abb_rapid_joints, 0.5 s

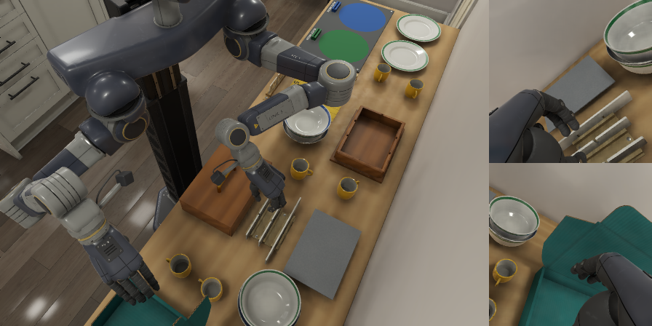R joints 90 75 -47 112 81 -100 12, 377 -402 1128, 0 0 -100, 100 0 0, 96, tips 15 -12 123, 21 106 124, 4 106 125, -13 107 122, -28 104 102. L joints 1 92 -93 102 57 -101 111, 420 -46 1001, 0 0 -100, -98 -21 0, 27, tips 15 -26 124, 24 -68 125, 7 -68 125, -10 -40 66, -21 -39 59. Torso joints 592. Base. Camera 690 -391 1877, -38 38 -84, 70 72 0
T_ROB_R: MoveAbsJ [90.0,75.3,-46.5,112.4,81.2,-99.5,12.2], vmax, fine, tool0;
T_ROB_R: g_MoveTo 96.0;
T_ROB_R: Set_thumb [14.9,-12.0,123.1];
T_ROB_R: Set_index [21.1,105.6,124.2];
T_ROB_R: Set_middle [3.9,106.3,125.3];
T_ROB_R: Set_ring [-12.6,106.7,121.6];
T_ROB_R: Set_little [-28.1,104.3,102.2];
T_ROB_L: MoveAbsJ [1.4,92.4,-92.7,102.4,57.1,-100.8,110.7], vmax, fine, tool0;
T_ROB_L: g_MoveTo 27.4;
T_ROB_L: Set_thumb [15.4,-26.0,124.2];
T_ROB_L: Set_index [23.6,-68.4,125.2];
T_ROB_L: Set_middle [6.5,-68.4,124.9];
T_ROB_L: Set_ring [-10.1,-39.8,65.7];
T_ROB_L: Set_little [-21.3,-38.6,59.5];
Set_torso [591.9];
Set_base [0.0,0.0,0.0];

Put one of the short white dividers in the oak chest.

T_ROB_R: MoveAbsJ [90.1,75.0,-46.7,112.5,81.0,-99.4,12.0], vmax, fine, tool0;
T_ROB_L: MoveAbsJ [1.4,86.7,-97.7,105.1,52.1,-101.6,118.1], vmax, fine, tool0;
T_ROB_L: g_MoveTo 30.0;
T_ROB_L: Set_thumb [15.3,-24.3,124.5];
T_ROB_L: Set_index [23.8,-69.8,125.4];
T_ROB_L: Set_middle [6.0,-69.7,124.9];
T_ROB_L: Set_ring [-9.6,-40.0,66.4];
T_ROB_L: Set_little [-21.0,-38.4,59.7];
Set_torso [593.4];
Set_base [-0.2,0.0,0.0];
